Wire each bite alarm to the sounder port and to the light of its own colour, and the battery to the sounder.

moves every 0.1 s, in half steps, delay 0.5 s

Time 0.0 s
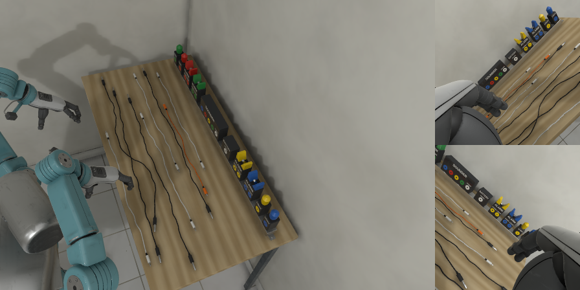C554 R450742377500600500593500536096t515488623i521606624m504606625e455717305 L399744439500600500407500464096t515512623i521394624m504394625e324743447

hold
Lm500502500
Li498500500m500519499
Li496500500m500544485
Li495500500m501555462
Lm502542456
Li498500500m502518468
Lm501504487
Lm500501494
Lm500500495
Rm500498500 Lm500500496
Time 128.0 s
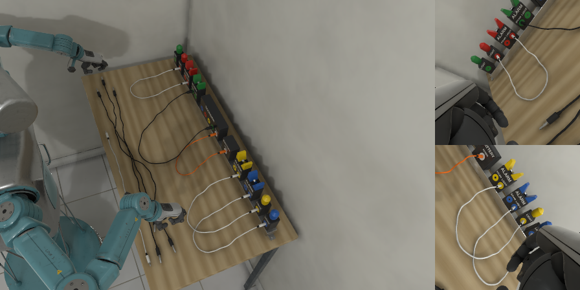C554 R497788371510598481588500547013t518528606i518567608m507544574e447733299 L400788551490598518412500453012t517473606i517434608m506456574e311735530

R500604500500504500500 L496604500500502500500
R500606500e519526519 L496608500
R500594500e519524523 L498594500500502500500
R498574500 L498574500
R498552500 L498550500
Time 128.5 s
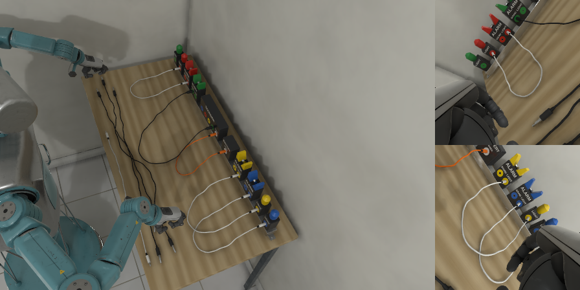C554 R497797371510598481588500547013t518528606i518567608m507544574e447736300 L400797551490598518412500453012t517473606i517434608m506456574e311735530

R500534498t500503500i500497499 L500534500t500498501i500503500
R500522500t500505500i500494499 L500522500t501495501i501505500
R500518500i500495500 L500518500i501505500
R500512500i500495500 L500510500t500497500i501505500
Ri500496500 Lt500498499i501505500
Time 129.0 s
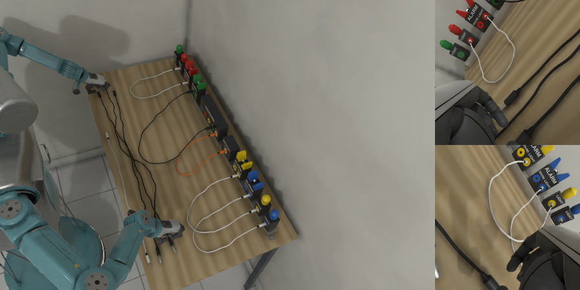C554 R496822371509598481589500545013t518528606i518567608m507544574e452743305 L399822551490598518411499454012t517473606i517434608m506456574e317741533

Rt500501500i500496501
Rt500502500i500496501 Lt500499500i500502501
Rt500500499i500499500 L498506498t500499499i500502499
Rt501503498i501497498m500500498 Lt500496497i500505497m500500497
Rt501506497i501494497m500500497 Lt501493496i501507496
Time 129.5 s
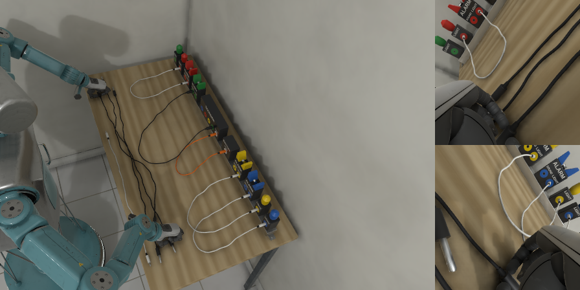C554 R497828371510598481589500545006t518532606i518561607m507544574e453745306 L399828552491598518411500454005t518468607i518439607m506456574e319743534

Rt501507497i501494497m500500497 Lm500500497
Rt500507497i501493498m500500497 Lt501493498i501507498m500500497
R498502498m500500497 L498502498m500500497
R498496498m500500497 L498496498i501508498m500500497
R498488498t501507497i501492497m500500497 L498488500m500500497
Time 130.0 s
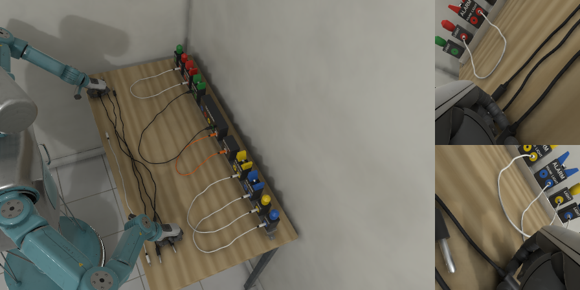C554 R497828371510598481589500545004t518533606i518559607m507544573e453745306 L399828552491598518411500454003t518467606i518442607m506456573e319743534

R500480498t501506498i501493497m500500497 L500480500
R500476500t501504499i501496498m500500497 L502474498t500495498i501506497m500500497
R498474506500496500500t500503499m500500497 L509464485500504500500t500497499i501504498m500500497
R495470512498490502500m500501498 L522452467500512498500m500499498
R491462519492476504500 L537440442498528492500
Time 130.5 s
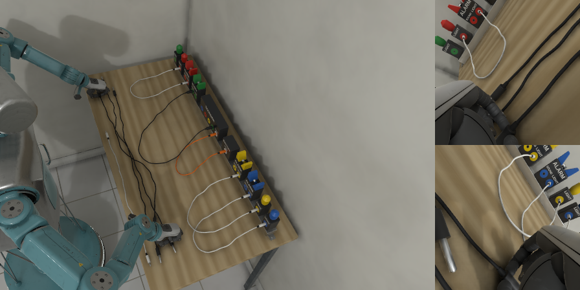C554 R496828370510598481589500545002t517534605i518558607m507544568e453745306 L399828551490598518411500454001t518466606i518442607m506456568e319743534

R489454525488462505500e502470502 L552436423495542488500
R490450531488452505500e502462502 L561440408493554488500t500496498
R488452533486446507500 L568446402491560486500i501505497
R488454535484442509500 L570452400491562484500t501494497i501506497m500500499
R488454537484442509500 L568458402493562484500i501507497
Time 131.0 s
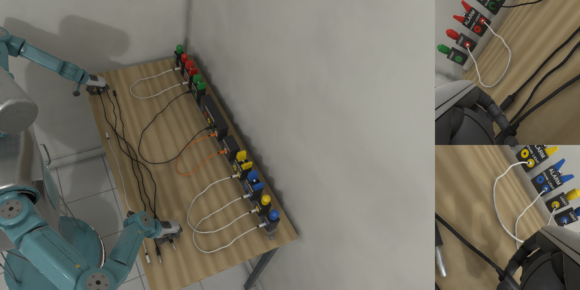C554 R496821372510598481588501548002t518534606i519558607m507544564e452743304 L401819548492598518409500458002t518466607i519442608m506456564e317740533

R488456537486442507500 L568462404493564484500t501493496i501507496
R486458537486440507500 L569464406493564484500t501492496i502508496
R488460539484440507500 L570466404491564484500e579528515
R488460541484442507500 L572470402491564484500t501495498i501506497
R488462543484444507500 L576472401493564484500t500496498i499505497
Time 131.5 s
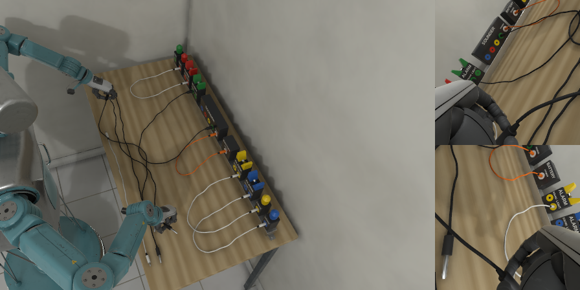C554 R493809379514596474559513580003t517534606i519558607m507545563e453735306 L418804524511599512401510504002t518466606i519443608m506455563e320741534

R487464545484444507500t501504498 L576474397493562484500t500497499i499504498
R489466547486446507500e521476555 L578474397493558484500t500496498i500505497
R493468547488454507500 L576478403493550486500t500495498i501506497
R498476540492468504500 L567482420495536490500t501494497i502507496
R502486534494480502500 L554488439498522494500t501493497i502508496
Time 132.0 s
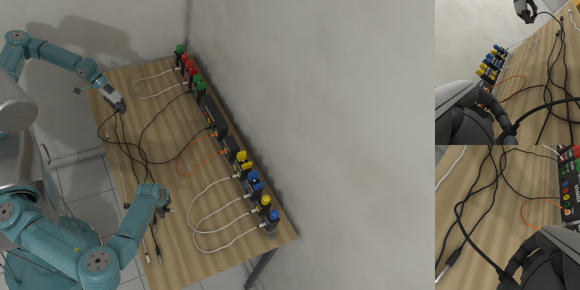C554 R490797389523593472510527596003t517534606i519558607m507545563e457727314 L437794498527596494421525556002t518466606i520443608m506455563e338749538

R505494522498490502500t500503499 L538496462t501492496
R507498512 L523500483
R504502502500500500500 L512502495t501494497i500507496
R502500500 Lt501497499i500505498
Lt501498499i500504498
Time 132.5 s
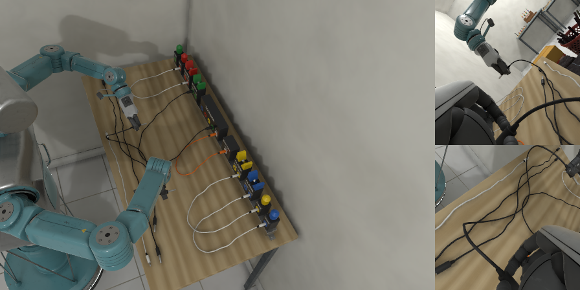C554 R488789401530591473468537587003t518534606i519558607m507545563e463722328 L457788472530592475459536584002t518466606i519442608m506455563e369759532

R500500500
Lm500500501
hold
hold
R502502502 L500500502
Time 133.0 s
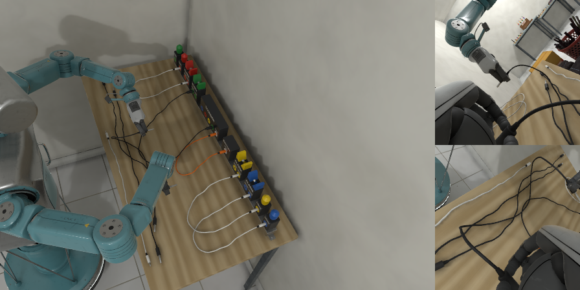C554 R489788404530591473463538585003t518533607i519558607m507545563e464722332 L463788466530592473463537585002t518466606i518443608m506455563e377760529

hold
hold
hold
B501500500
B507502500
R500500500 B519504500
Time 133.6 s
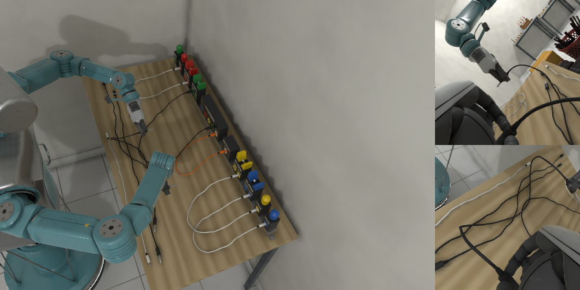C554 R490788404531591473464538585003t518533607i519558607m507545563e464722332 L463788467530592474463537585003t518466606i518442608m506455564e377760529

B532506501
B543508501
B552510501
B558512501
B560512501
B559512501
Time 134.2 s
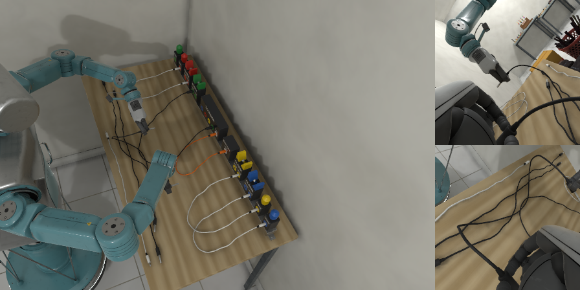C554 R492788406531591473464537585003t518533607i519558607m507545563e467722334 L465787469531591474463537585003t518467606i518442608m506455564e380760531

B555511501
B548510501
B538508501
B527505501
B514502500
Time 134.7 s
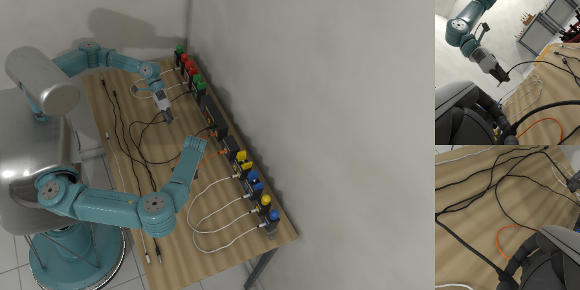C554 R517788424531591473463538585003t518533607i519558607m507545563e491722351 L489788486530592474462537585003t518467606i518442608m506455564e403760548

hold
hold
hold
hold
hold
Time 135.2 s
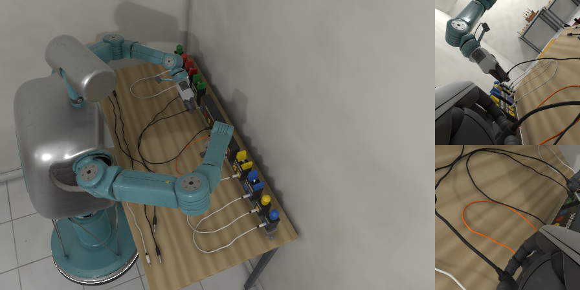C554 R537789439531591473463538585003t518533607i519558607m507545563e512722366 L510788501530592474462537585003t518467606i518442608m506455564e423760562

hold
Lt499498499i501505497
hold
hold
hold
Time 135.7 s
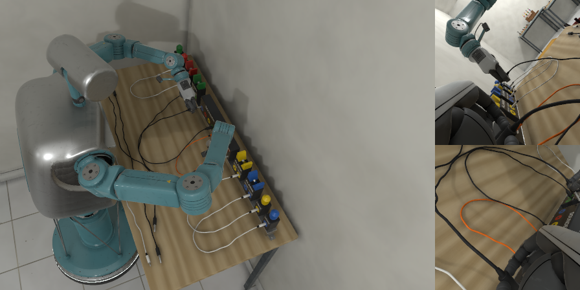C554 R537788438531591473463538585003t518533607i519558607m507545563e512722366 L510788501531592474462537585003t518467606i518442608m506455564e424760562

hold
R504520502 L504520502
R510544503 L510544503
R516568505 L518570505498498502500
R522582507500502500500 L522582507498496502500
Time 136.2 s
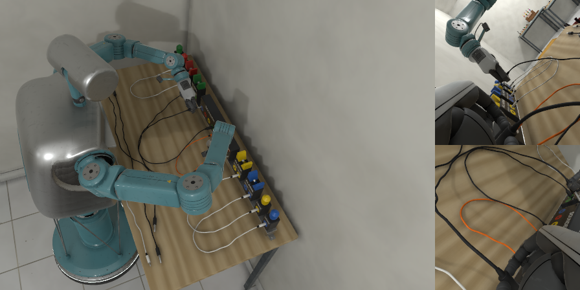C554 R538788439531591473463538585003t518533607i519558607m507545563e512722366 L510788501531592474462537585003t518467607i518443607m506455564e424760562

R523584509500502502500e512538525 L522584507
R523574509t501504498e510532527 L522574507500498500500
R518554507t501505497 L518556507t500497498
R514536505t501504498m500500499 L514536505t500497499
R506516504i500497499 L508516504
